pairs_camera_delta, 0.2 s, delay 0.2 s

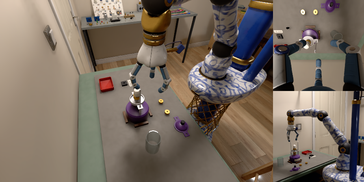R 48 -28 461, 1 72 70, -23 68 -70, 75, tips 0 -46 146, 39 23 146, -40 23 146. Base. Camera 567, -2 -71 -70

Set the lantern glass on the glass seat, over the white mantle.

position x=+14 y=+83 z=-40 rotation rx=+0.0 ry=+0.1 rz=-0.2 grip=+1 thumb thumb_x=+0 thumb_y=+0 thumb_z=+0 index index_x=+0 index_y=+0 index_z=+0 middle middle_x=+0 middle_y=+0 middle_z=+0 | base forward=+0 left=+0 turn_left=+0.0
